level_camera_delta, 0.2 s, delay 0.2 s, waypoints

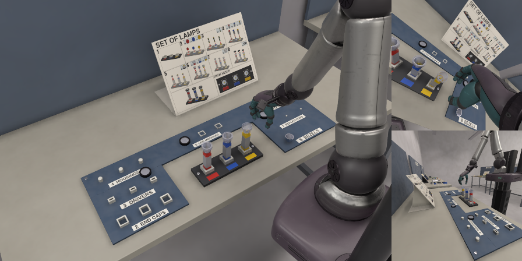R 192 810 863, 2 100 1, -52 0 85, 41, tips 15 18 125, 24 75 125, 6 74 126, -10 41 66, -21 39 60. Camera 962, -2 70 71, 100 3 0

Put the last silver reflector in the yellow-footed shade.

R597550536501500499501t500499500i500500500m500500500r500500500l499500499
